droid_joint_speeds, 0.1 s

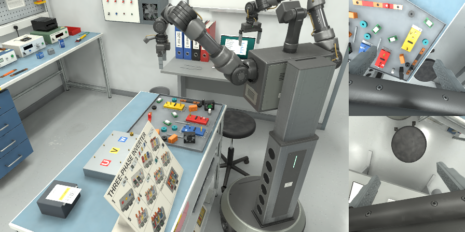R joints 154 -6 -134 96 -28 59 -160, 457 -5 348, 0 0 -100, 0 100 0, 110. L joints -5 138 -3 102 -68 44 0, 377 562 322, 0 0 -100, 93 -37 0, 110. Torso joints 715. Base. Camera -1062 846 928, 81 -19 -55, -25 -97 -3

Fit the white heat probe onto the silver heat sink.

[0.00, 0.00, 0.00, 0.00, 0.00, 0.00, 0.00, 0.00, 0.00, 0.00, 0.00, 0.00, 0.00, 0.00, 0.00, 0.00, 0.000, 0.012, 0.000, -0.41]
